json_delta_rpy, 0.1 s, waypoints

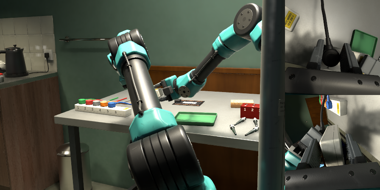R 837 10 131, 68 64 -34, -18 -30 -94, 52. L 893 84 145, 40 -50 -77, -41 -85 34, 35. Camera -633 386 448, 96 -20 -21, -21 -98 -4

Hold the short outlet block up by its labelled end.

{"right": {"position": {"x": 10.9, "y": 11.1, "z": -5.0}, "rotation": {"roll": 0.1, "pitch": 0.0, "yaw": -0.1}, "grip": 0.53}, "left": {"position": {"x": 0.3, "y": 0.2, "z": -0.1}, "rotation": {"roll": 0.6, "pitch": -0.4, "yaw": -0.4}, "grip": 0.27}}
